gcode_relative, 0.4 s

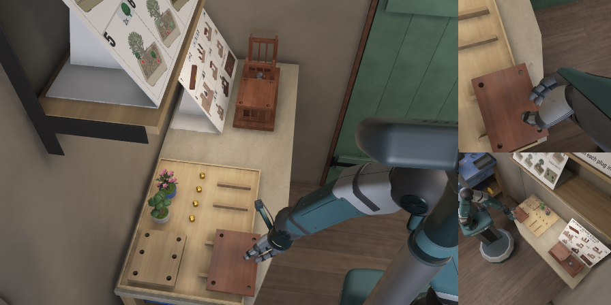R 136 438 940, -37 60 -71, 56 -46 -69, 26, tips 15 26 124, 21 67 125, 4 67 125. Base. Camera -368 323 2010, 60 21 -77, 33 -94 0

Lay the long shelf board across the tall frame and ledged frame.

G91 G1 X1.9 Y-9.0 Z-5.7 A-0.3 B2.7 C-13.9 S25.8
